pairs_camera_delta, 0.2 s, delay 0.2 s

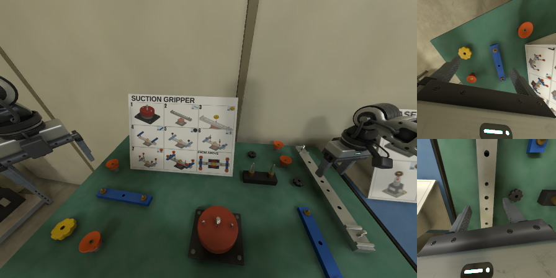R 414 110 471, 0 80 61, -99 8 -11, 70. L -381 79 364, 0 79 61, 65 -47 60, 110. Base. Head 5 38. Camera 454, 0 -79 -61

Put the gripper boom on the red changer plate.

R: position x=+1 y=+6 z=+8 rotation rx=+0.3 ry=+9.8 rz=+7.5 | L: position x=+0 y=+0 z=+0 | base forward=+0 left=+0 turn_left=+0.0
